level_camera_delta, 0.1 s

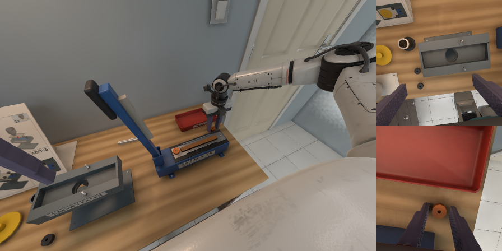R 131 499 447, 0 100 1, 92 0 40, 40. L -338 246 66, 0 100 0, 91 0 41, 128. Base. Head -24 47. Camera 518, 0 73 68, 100 0 0

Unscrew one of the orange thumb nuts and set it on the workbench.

R500499500500500500500 L500500500 B500500500 E499499
